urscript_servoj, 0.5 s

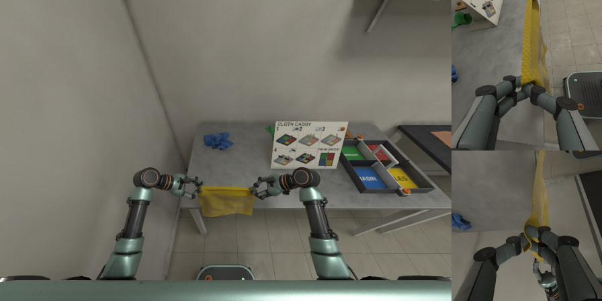R joints -1 9 111 49 -91 -159, 449 -125 985, 20 64 -74, -98 20 -9, 0, tips 0 -4 143, 12 5 145, -12 4 144. L joints -1 9 110 51 -90 4, 450 117 985, 19 -68 -71, -97 0 -26, 0, tips 0 1 142, 12 -5 145, -12 -3 145. Torso joints 851. Base. Head 0 49. Camera 133 0 1610, 66 0 -75, 0 -100 0
servoj([-0.0257, 0.1617, 1.9384, 0.8500, -1.5896, -2.7833]) # right
rq_move(255) # right
set_thumb([0.000, -0.004, 0.143]) # right
set_index([0.012, 0.005, 0.145]) # right
set_middle([-0.012, 0.004, 0.144]) # right
servoj([-0.0231, 0.1536, 1.9140, 0.8874, -1.5739, 0.0703]) # left
rq_move(255) # left
set_thumb([0.000, 0.001, 0.142]) # left
set_index([0.012, -0.005, 0.145]) # left
set_middle([-0.012, -0.003, 0.145]) # left
set_torso([0.851])
set_base([0.000, 0.000, 0.0000])
set_head([0.0002, 0.8487])

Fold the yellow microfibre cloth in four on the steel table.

servoj([0.1300, 0.0891, 1.7562, 0.7120, -1.5552, -2.8100]) # right
set_thumb([0.000, 0.010, 0.135]) # right
set_index([0.012, -0.006, 0.139]) # right
set_middle([-0.012, -0.006, 0.139]) # right
servoj([0.1247, 0.1197, 1.7062, 0.8549, -1.4940, -0.0539]) # left
set_thumb([0.000, -0.010, 0.135]) # left
set_index([0.012, 0.007, 0.139]) # left
set_middle([-0.012, 0.007, 0.139]) # left
